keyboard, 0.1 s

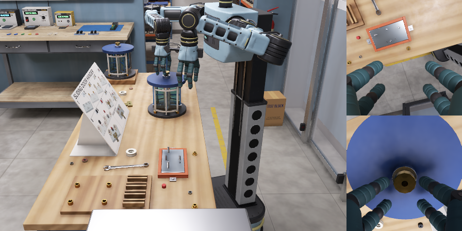R -54 544 1628, 0 100 0, -31 0 -95, 39, tips 18 -27 131, 19 28 131, -19 27 131, -19 -27 131. L 51 433 1179, -1 100 1, 30 0 95, 56, tips 19 36 131, 19 -37 131, -19 -36 131, -19 36 131. Base. Camera 755, 0 44 90, 100 1 0

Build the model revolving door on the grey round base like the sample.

R> q1 x9 thumb 0 2 0 index 0 -2 0 middle 0 -3 0 ring 0 3 0 L> x1
